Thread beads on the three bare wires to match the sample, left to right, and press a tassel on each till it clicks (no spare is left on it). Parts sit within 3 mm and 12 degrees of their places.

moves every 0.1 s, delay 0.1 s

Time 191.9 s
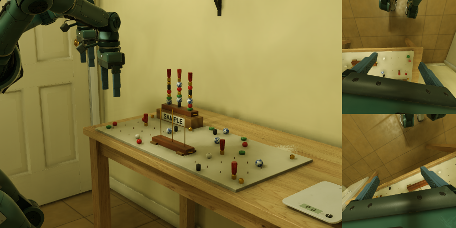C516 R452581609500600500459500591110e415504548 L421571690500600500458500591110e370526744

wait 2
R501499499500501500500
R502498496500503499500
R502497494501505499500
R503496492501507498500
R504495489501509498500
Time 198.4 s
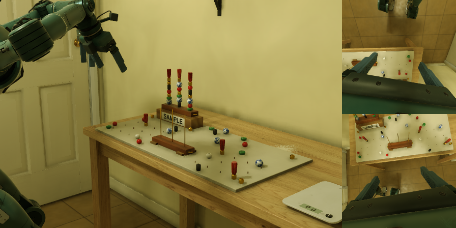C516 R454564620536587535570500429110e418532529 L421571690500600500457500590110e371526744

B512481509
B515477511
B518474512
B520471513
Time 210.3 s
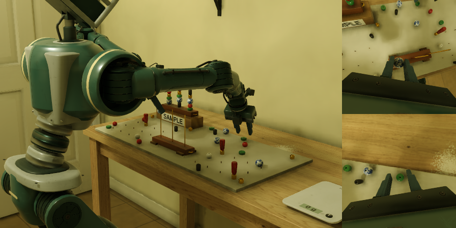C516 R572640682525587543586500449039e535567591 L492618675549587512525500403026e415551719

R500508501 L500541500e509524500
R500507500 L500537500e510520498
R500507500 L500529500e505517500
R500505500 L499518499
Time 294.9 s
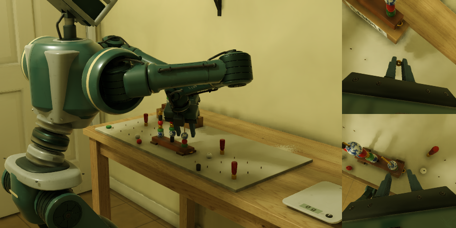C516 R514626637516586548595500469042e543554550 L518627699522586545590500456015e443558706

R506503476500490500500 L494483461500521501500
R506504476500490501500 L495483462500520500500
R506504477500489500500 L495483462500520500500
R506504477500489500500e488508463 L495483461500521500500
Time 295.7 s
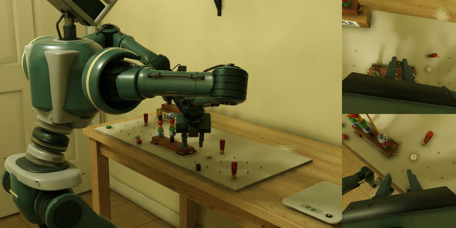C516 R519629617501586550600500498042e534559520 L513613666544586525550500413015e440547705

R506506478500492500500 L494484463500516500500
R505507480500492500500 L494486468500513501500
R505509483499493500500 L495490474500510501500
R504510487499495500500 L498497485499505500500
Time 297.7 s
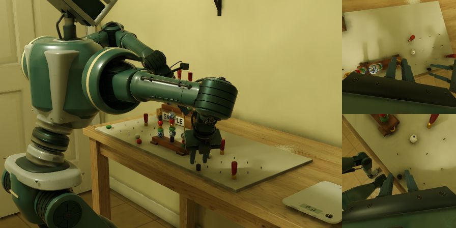C516 R522639605492587549599500516031e526563508 L514609648548587512525500403015e445545701

R500507500 L500514500
R500507500 L500521500
R500507500 L500526500
R500506500e500505500 L499527500e503510501
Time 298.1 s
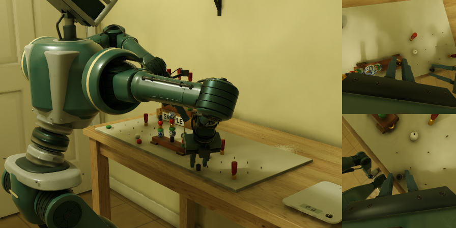C516 R522642605492587549599500516031e527564509 L514616648548587512525500403015e446548701

R500505500 L500523500e504512499
R500505499 L500515500
L500509499
R500501500 L500503500
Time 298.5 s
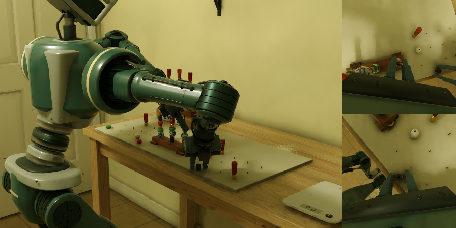C516 R522644604492587549599500516031e527565509 L514624648548587512525500403015e448553700

hold
hold
hold
R500500500500500500480 L500500500500500500521
hold
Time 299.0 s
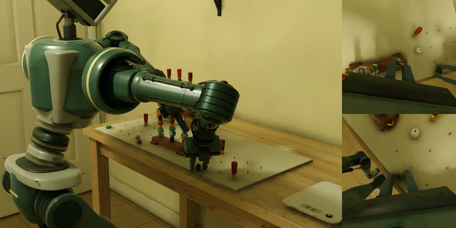C516 R522644604492587549599500516031e527565509 L514625648548587512525500403015e448553700

hold
hold
hold
hold
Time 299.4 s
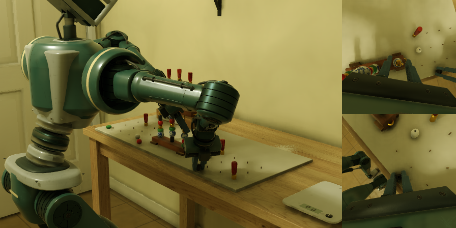C516 R522644604492587549599500516015e527565509 L514625648548587512525500403036e448553700

R500497500500500500496 L498494499500501500500
R500491500 L494485498500503500500
R499482504500502500500 L489474497500506500500
R497473510500505500500 L484465496500510500500
R495467520500510500500 L478461498500513500500
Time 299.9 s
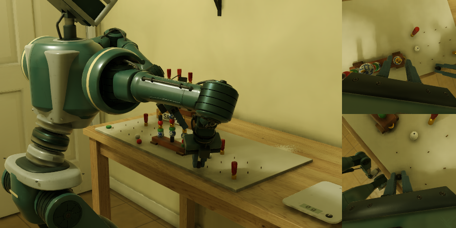C516 R522640605492587549599500515015e526565508 L511619647549587510521500402036e446550702

R492465530500514500500 L470462503500515500500e465475519
R490465538500517500500 L463478512500517500500
R489466542500519500500e528485549 L460502522500519500500
R489468543500519500500e526482558 L460524528500520500500
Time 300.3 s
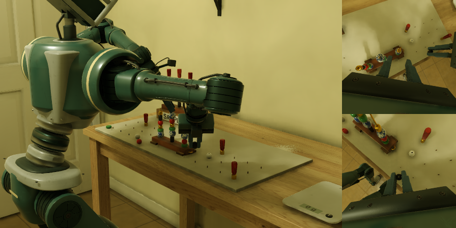C516 R519626616501587550600500497015e532562517 L500605648550586500500500400036e432542710

R489469542500519500500e521481562 L462535530500520500500
R489471539501518500500e514481561 L465537528500519501500
R490473537501516500500 L467537528501519501500
R491476532500513500500 L469536526501517500500
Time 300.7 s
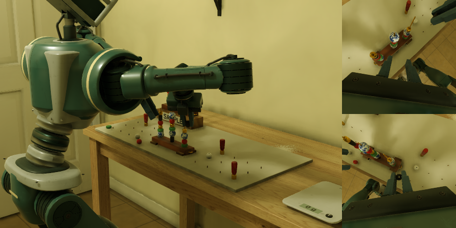C516 R515613633514587548596500471015e541554541 L484617660548586485472499404036e408551721

R493480526500510500500 L472535524500514500500
R495489517501506500500 L478530518500511500500
R498500508 L486524512501508500500e485506500
R500505502 L492516506501505501500
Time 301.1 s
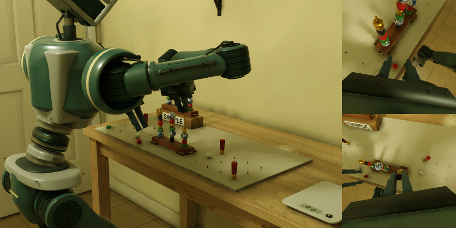C516 R512605644521587545590500457015e542549558 L473631669544586476453500412036e391558723

R500503500500500500500 L498507503
hold
R500500500 L500500500
hold
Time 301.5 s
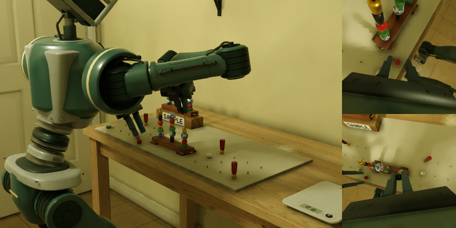C516 R511606645522586545590500457015e542549559 L471635671543587474449500414036e390558723

R502501502
R504501506 L500502499
R505501508 L500503499
R504502507 L501505500
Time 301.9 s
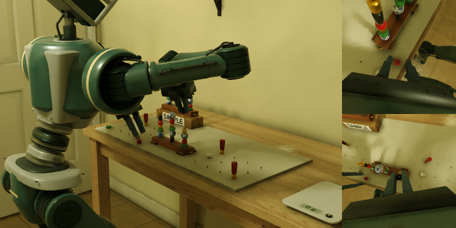C516 R513607646522586545590500457015e542550560 L471636671543587475449500414036e390559723

R502503504 L501506500
R501504501 L500507500
R500505500 L499507500
R499506500 L500507500
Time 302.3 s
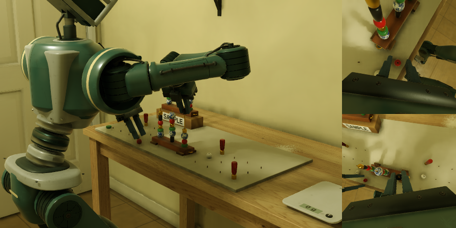C516 R513608648522586545590500457015e542550561 L471638671543587475449500414036e391560723

R499510500 L500507500
R500515500 L500507500
R500520500e501508503 L500507500
R500524500e500509505 L500506500
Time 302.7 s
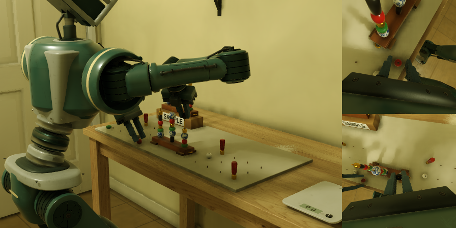C516 R513614648521586545590500457015e543554562 L471641671543587475449500414036e392562723

R500522499e501510502 L500505500
R500515500 L500504500
R500507500 L500503500
R500503500
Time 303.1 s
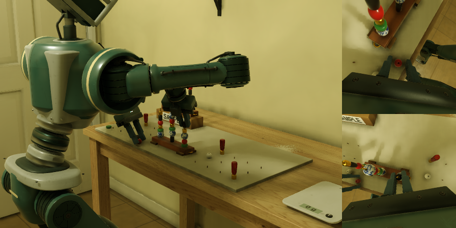C516 R513621648522586545590500457015e543557563 L471643671543587475449500414036e392563723

hold
hold
R500500500500500500521 L500500500500500500480
hold
hold
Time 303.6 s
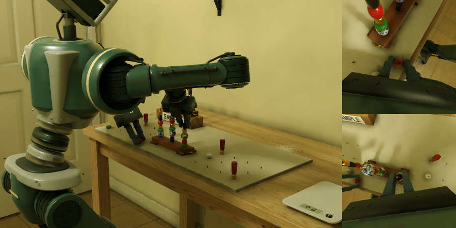C516 R513621648522586545590500457022e543557563 L471643671543587475449500414029e392563723

hold
hold
hold
R500496497 L500496500500500500496
R499488493 L500491500
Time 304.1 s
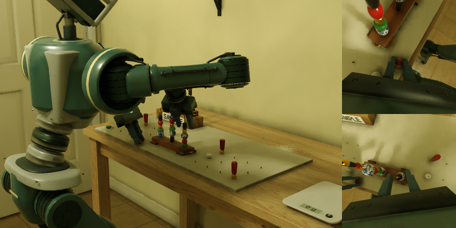C516 R513621648522586545590500457036e543557563 L471643671543587475449500414020e392563723

R501482486500501500500 L501481500500498500500
R505480477 L502470500500494500500
R511484469499501500500 L506460497500489500500e496483500
R518491463499501500500 L512454493500485500500e508479499
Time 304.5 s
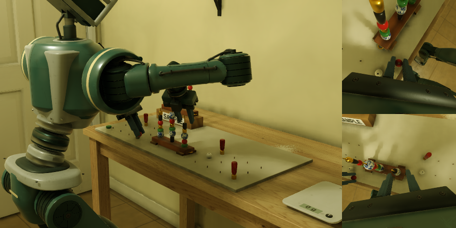C516 R514614640522586545590500456036e543554556 L471634671544587477454500411020e390560723

R524499459500502500500 L520455488500482500500e523478499
R527506457 L528461483500481500500e541479496
R529510457500502500500 L535468479500480500500e555480492
R530512457 L539475476500480499500e562482486
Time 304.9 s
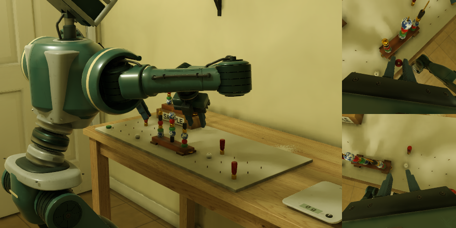C516 R524614623523586545589500454036e539555533 L480616665548587489478500402020e399552722

R531513457500502500500 L540479475499480499500e562484480
R530513457500502500500 L540480475499480499500e559484475
R529512459499502500500 L539481476500482500500
R528512461499502500500 L536484476500484500500
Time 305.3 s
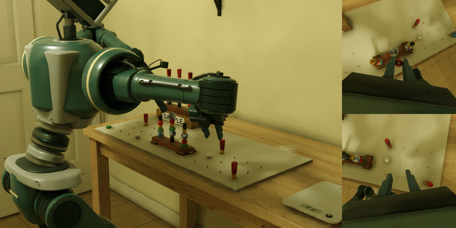C516 R537619606524586544588500452036e527561509 L497607655550587503506500400020e424544715

R526513464500502500500 L531489479500487500500
R523513467 L525497484500490499500
R519514473500501500500 L516504490500494499500
R514514482 L507508496
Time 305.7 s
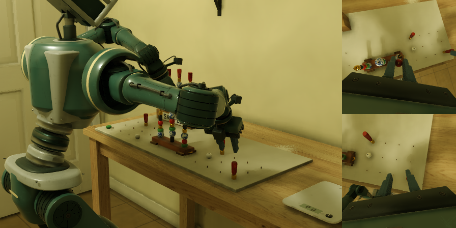C516 R547625591525586544587500450036e515565497 L509604648549587512524500403020e441541703

R508511490 L502507499
R503505496
hold
hold
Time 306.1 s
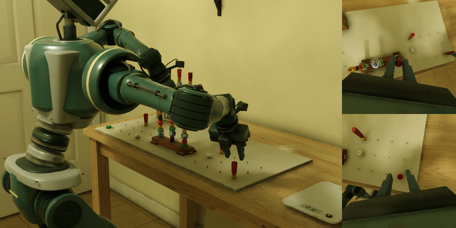C516 R550628587525586543586500450036e512565494 L510606647549586512524500403020e444543701

R500500500
hold
R500502500 L503500501
R500504500 L508500503
R500508500 L510501503
R500511500 L508501502
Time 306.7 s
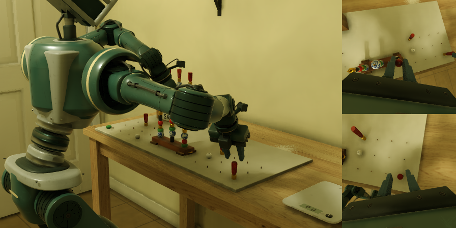C516 R550629587525586543586500450036e512565494 L511606647549586512524500403020e444543701

R500514500 L505502501
R500515500 L502503501
R500516500 L500505500
R500516500 L499506500
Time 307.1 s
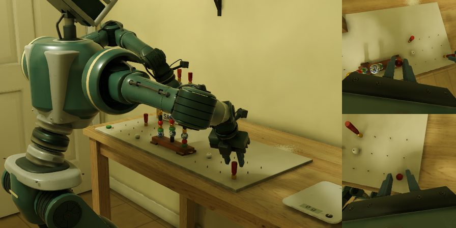C516 R550634587525587543586500449036e513565495 L514607648549586512524500403020e445544701

R500516500 L500510499e502502499
R499515500 L500515499
R500512500 L500517500
R500509500 L500513500
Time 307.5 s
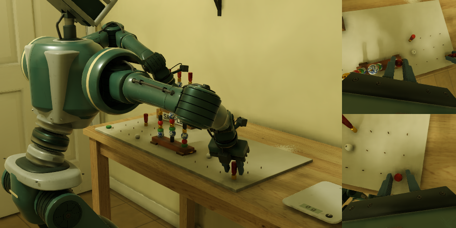C516 R550641587525586543586500449036e515565497 L514611648549586512524500403020e446545701

R500506500 L500508500
hold
hold
hold
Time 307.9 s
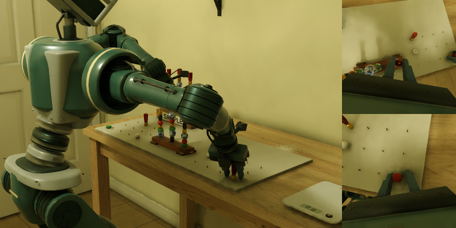C516 R550644587525586543586500449036e516565498 L514615648549586512524500403020e446548701

R500500500500500500464 L500499500500500500516
hold
hold
hold
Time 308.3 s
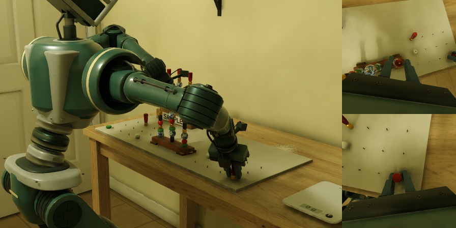C516 R550644587526586543586500449018e516565498 L514615648549586512524500403035e446548701

hold
hold
R500496500 L500497501
R500491500 L499490501
R498482503 L498481503500499500500
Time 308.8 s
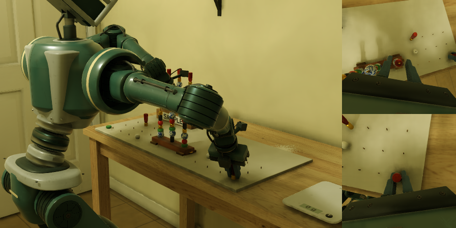C516 R550643587525587543586500449015e516565498 L514615648549586512524500403036e446548701

R495472507 L497476506
R490466515 L495474513
R483466524 L491476522
R476469533500499500500 L487483530500499500500e471491519
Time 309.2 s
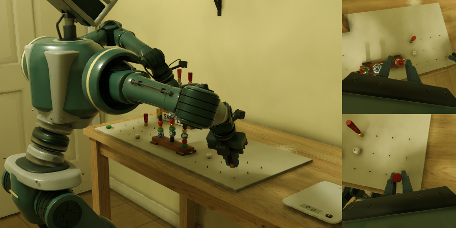C516 R548633590526586543586500449015e515565497 L512606651549586513525500403036e442543703

R471473539 L483493536e467494520
R469477543500498500500 L482501540500499501500
R467481545 L481508542500498501500
R467482546500498500500e535480558 L480513543
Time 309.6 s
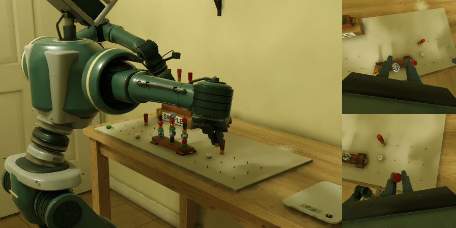C516 R537621605525587544587500451015e526563507 L506601665549586513526500403036e429541711

R466483546 L480515543500499500500
R467482546500499500500 L480515544500499500500e459511516
R466483546500498501500 L479515545500498500500
R466483546 L479516545
